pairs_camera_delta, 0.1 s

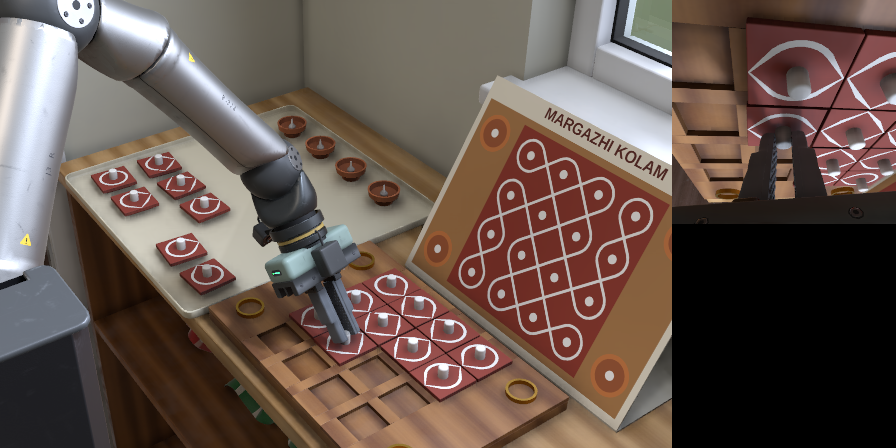R 10 133 1238, 40 90 15, 69 -41 60, 12. Camera 851, 0 -83 -56

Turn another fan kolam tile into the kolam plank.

position x=+0 y=+1 z=+1 rotation rx=+0.4 ry=+0.0 rz=+0.1 grip=+19
